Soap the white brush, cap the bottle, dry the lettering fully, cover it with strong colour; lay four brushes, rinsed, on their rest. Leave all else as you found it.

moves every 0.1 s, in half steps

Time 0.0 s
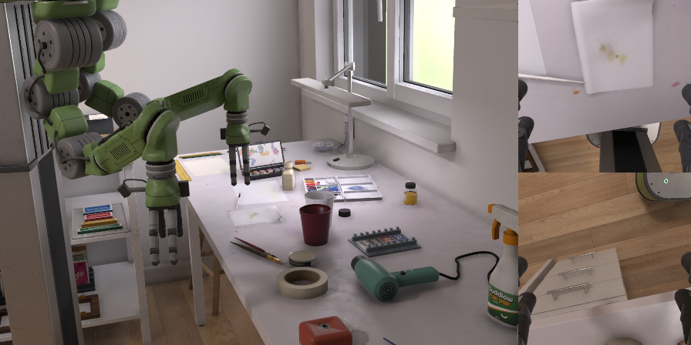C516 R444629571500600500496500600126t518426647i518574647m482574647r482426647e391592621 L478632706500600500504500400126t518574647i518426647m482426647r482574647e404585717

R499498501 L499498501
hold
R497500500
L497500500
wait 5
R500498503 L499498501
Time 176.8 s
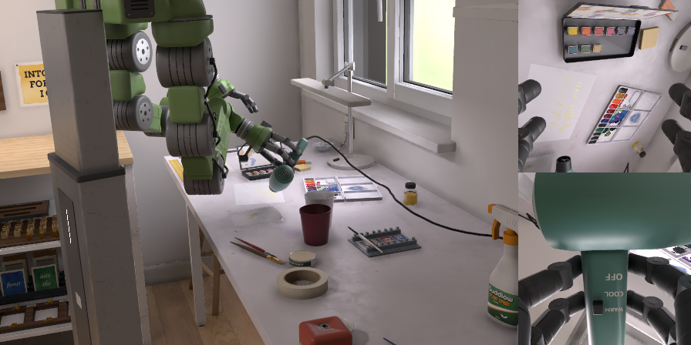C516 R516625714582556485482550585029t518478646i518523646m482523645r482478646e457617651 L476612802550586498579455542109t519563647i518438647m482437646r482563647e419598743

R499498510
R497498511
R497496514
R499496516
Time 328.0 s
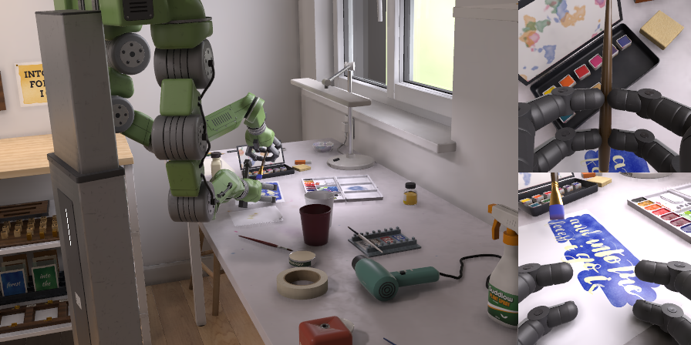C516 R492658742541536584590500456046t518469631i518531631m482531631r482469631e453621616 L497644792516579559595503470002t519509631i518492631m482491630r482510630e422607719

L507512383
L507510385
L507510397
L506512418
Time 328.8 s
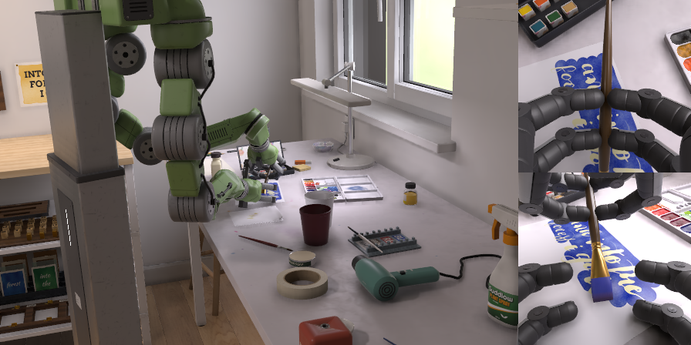C516 R492658742541536584590500456046t518469631i518531631m482531631r482469631e453621616 L499650764516579559595503470002t519509631i518492631m482491630r482510630e415609710

L500506511
L499504521
L499504535
L497502545t499481483m501529475r501470476
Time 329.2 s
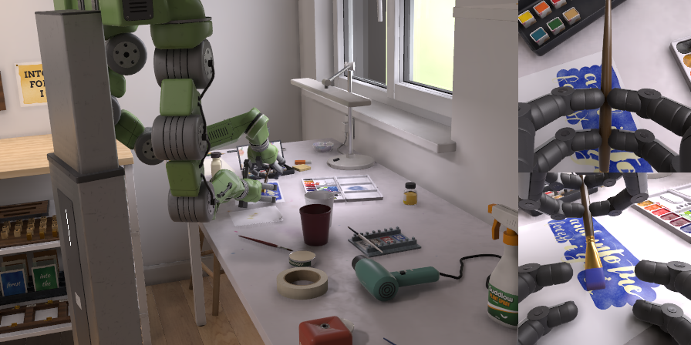C516 R492658742541536584590500456046t518469631i518531631m482531631r482469631e453621616 L499651769516579559595503470002t519509631i518492631m482491630r482510630e415609711

L496502552
L497502554
Rm500508502 L498502552
L498500552
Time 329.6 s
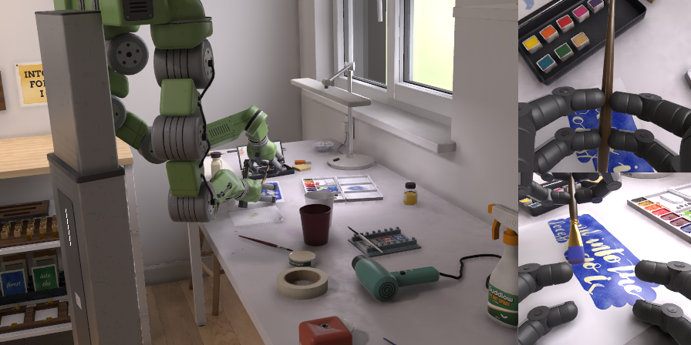C516 R492658742541536584590500456046t518469631i518531631m482531631r482469631e453621616 L498651780516579559595503470002t516510631i518492631m482491630r482510630e418609713

L496502552
L497502551501502499500
L499502538
L499500527
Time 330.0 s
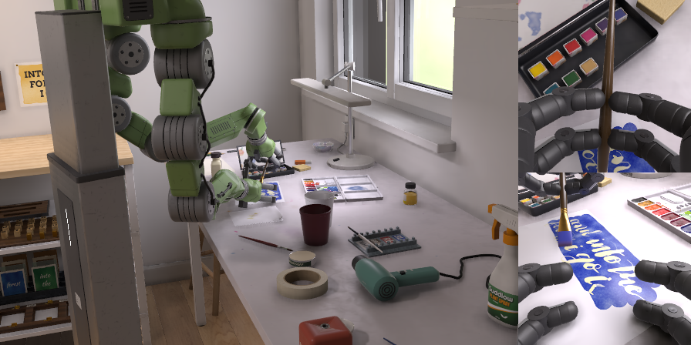C516 R492658742541536584590500456046t518469631i518531631m482531630r482469630e453621616 L497651790517579559595503470002t516510631i518492631m482491630r482510630e420609716

L500496517
L500488508
Rm500507503 L501478504
L501472501
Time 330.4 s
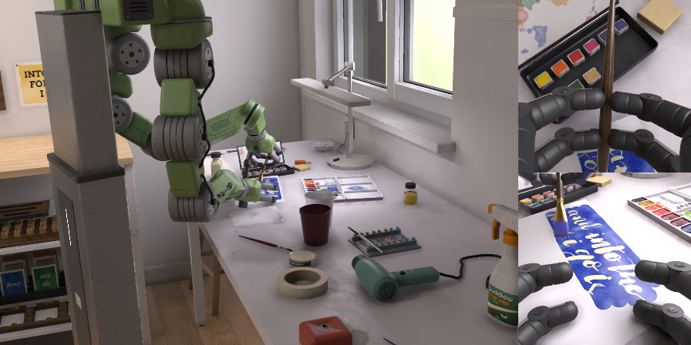C516 R492658742541536584590500456046t518469631i518531631m482531630r482469630e453621616 L497647791517579559595503470002t516510631i518492631m482491630r482510630e421609717

L500480500
Rr500484504
hold
hold
L501502507
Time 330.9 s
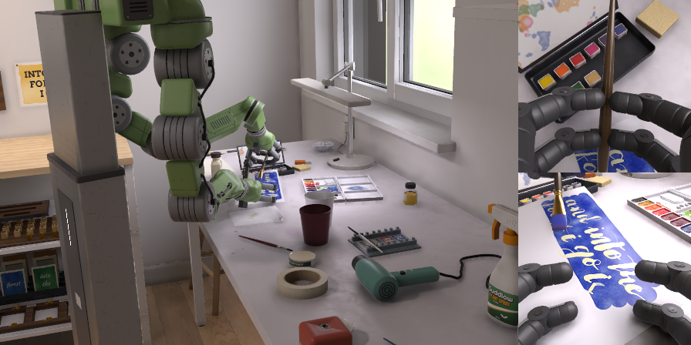C516 R492658742541536584590500456046t518469631i518531631m482531631r482469631e453621616 L497645791517579559595503470002t516510631i518492631m482491630r482510630e421608717

L501502513
L501500521t502479482
L503498528
L503498531
